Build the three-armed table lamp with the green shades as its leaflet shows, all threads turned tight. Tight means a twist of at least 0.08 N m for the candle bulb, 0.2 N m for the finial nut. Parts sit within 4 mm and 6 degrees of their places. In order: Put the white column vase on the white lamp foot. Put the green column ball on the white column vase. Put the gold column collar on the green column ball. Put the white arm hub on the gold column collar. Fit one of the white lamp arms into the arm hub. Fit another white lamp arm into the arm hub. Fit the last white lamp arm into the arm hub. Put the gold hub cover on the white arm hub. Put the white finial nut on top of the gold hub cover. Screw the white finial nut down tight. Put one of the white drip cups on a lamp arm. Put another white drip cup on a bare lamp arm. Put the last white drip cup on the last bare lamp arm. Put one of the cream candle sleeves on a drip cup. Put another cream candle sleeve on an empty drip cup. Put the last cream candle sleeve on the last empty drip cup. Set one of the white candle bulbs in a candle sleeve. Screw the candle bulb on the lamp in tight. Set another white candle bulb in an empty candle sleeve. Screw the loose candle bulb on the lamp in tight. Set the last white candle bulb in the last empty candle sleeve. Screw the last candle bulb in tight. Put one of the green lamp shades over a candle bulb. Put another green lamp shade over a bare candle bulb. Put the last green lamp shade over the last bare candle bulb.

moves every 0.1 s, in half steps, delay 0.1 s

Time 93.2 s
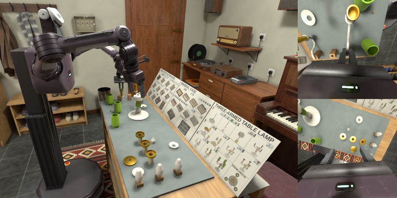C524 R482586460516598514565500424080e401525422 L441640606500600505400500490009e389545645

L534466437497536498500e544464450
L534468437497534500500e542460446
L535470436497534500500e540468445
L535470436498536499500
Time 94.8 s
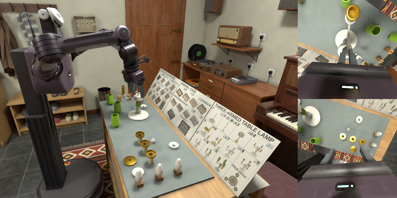C524 R481586459516598514565500424080e401525422 L471619552500600500435500576009e413532598

L498514503
hold
hold
hold
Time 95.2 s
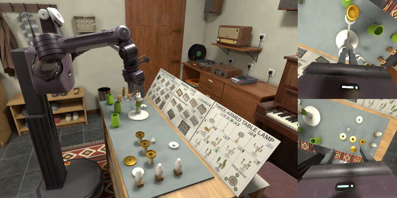C524 R481586460516598514565500424080e401525422 L471621552501600500434500575009e414533598

L496502502500502500500
L495506504
L495508504499502502500
L495510504
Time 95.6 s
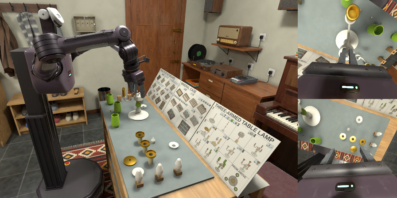C524 R481586459516598514565500424080e401525422 L471622552500600500435500576009e414533598

L496510502
L496510502
L497508500
L496510502
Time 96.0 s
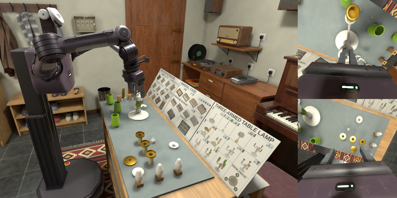C524 R481586459516598514565500424080e401525422 L471624552500600500436500576009e414534598

L496510502
L496512502
L496512502
L496514502
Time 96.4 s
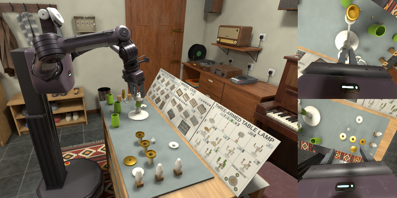C524 R481586459516598514565500424080e401525422 L471626552500600500435500576009e415535598

L498514503
L498512503
L496512502
L496510502501500498513
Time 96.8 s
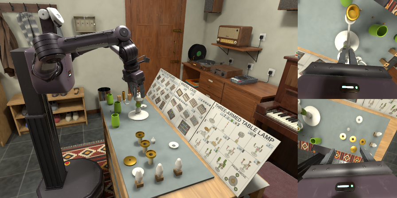C524 R481586459516598514565500424080e401525422 L471629552500600500436500576009e415537598

L496506502
hold
L498504503
hold
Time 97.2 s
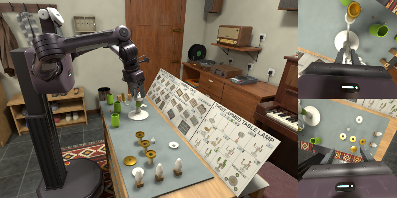C524 R481586460516598514565500424080e401525422 L471630552501600500436500576022e415537598

hold
hold
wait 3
L496502505
hold
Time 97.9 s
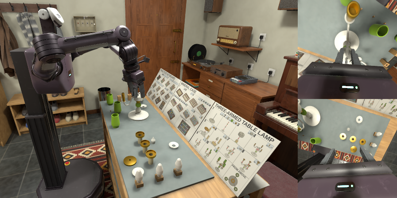C524 R481586459516598514565500424080e401525422 L471630552501600500436500577023e415537599

hold
hold
L496482502
L493462502500500500508
